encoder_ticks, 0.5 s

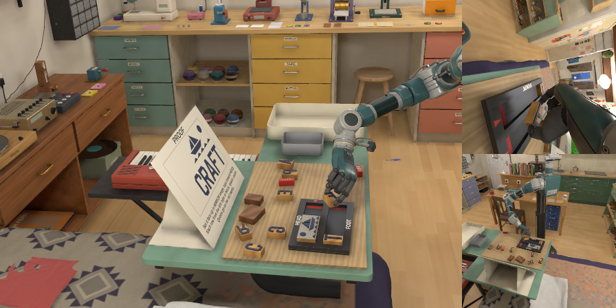R joints -49 47 34 108 102 -49 -114, 324 -411 940, 52 -15 -84, 30 95 2, 29, tips 15 16 124, 15 76 125, 6 45 62, -10 43 56, -22 42 51. Torso joints 851. Base. Camera 1283 646 1762, -46 -78 -43, -84 53 -6
1486,2577,2430,3272,3208,1494,752,29,15,16,124,15,76,125,6,45,62,-10,43,56,-22,42,51,851,0,0,2048

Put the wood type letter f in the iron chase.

1833,2735,2116,3106,3313,1186,443,14,16,37,120,17,56,121,6,45,63,-11,43,55,-21,41,51,851,0,0,2048
